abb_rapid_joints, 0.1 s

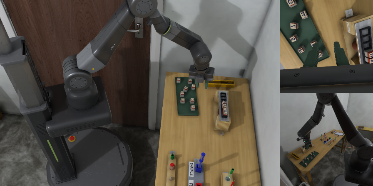R joints 3 48 82 0 40 -59, 627 -98 127, 18 -1 -98, 81 -57 15, 31. Torso joints 508. Base. Camera 84 -934 1274, 16 60 -78, 96 -27 -1
MoveAbsJ [3.3,47.7,81.7,0.2,40.4,-58.8], vmax, fine, tool0;
g_MoveTo 30.7;
Set_torso [508.2];
Set_base [0.0,0.0,0.0];

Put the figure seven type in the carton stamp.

MoveAbsJ [-1.4,45.0,91.6,-1.4,29.3,-48.2], vmax, fine, tool0;
Set_base [-0.1,0.0,0.0];
